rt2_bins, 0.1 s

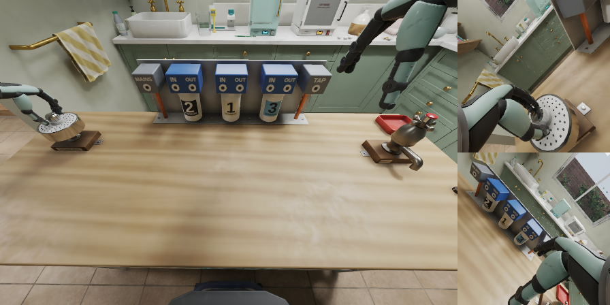R 442 -182 1126, 0 0 -100, 100 0 0, 81, tips 13 -10 103, 18 89 104, 3 90 105. L 598 515 950, -1 -1 -100, -100 -3 1, 36, tips 13 -15 105, 18 -64 106, 3 -63 105. Camera 235 1 1222, 64 0 -77, 0 -100 0

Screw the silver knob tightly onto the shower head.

0 128 128 128 128 128 128 0 128 128 128 128 128 128 128 128 128 128 128 128 129 127 161 141 128 128 128 128 128 128 128 128 128
